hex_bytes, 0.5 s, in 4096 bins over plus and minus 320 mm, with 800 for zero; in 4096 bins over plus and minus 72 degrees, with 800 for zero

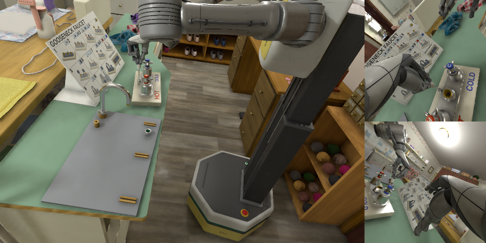R -129 448 1214, -40 79 -47, -51 -62 -60, 104, tips 9 -10 133, 25 112 135, 6 113 135, -11 113 131. L -139 481 945, -1 100 0, 83 0 -56, 0, tips 18 -44 134, 26 -55 135, 6 -54 135, -11 -44 67. Base. Camera 1479, 8 66 75, 99 -12 0

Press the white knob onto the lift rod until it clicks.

8008008008008008000008008008008008008008008008008008008008027FC83C800800800FFF800800800800800800800800800800800800800800800
